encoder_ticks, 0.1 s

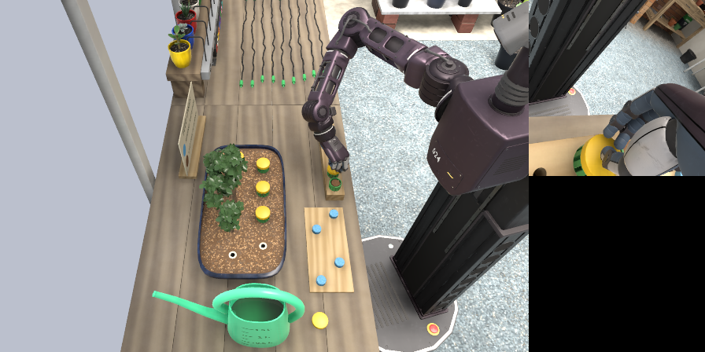R joints 85 78 -124 119 112 -53 -98, 257 -239 79, 1 0 -100, -50 86 0, 7, tips 14 33 101, 20 55 106, 5 51 103, -8 34 55, -18 33 50. Torso joints 721. Base. Camera 670 446 1060, -15 -58 -80, -97 26 -1
3010,2932,636,3404,3323,1442,930,7,14,33,101,20,55,106,5,51,103,-8,34,55,-18,33,50,721,0,0,2048

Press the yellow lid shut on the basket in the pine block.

3012,2938,640,3405,3326,1433,928,49,12,-5,103,20,67,105,5,73,106,-8,34,55,-18,33,50,720,0,0,2048
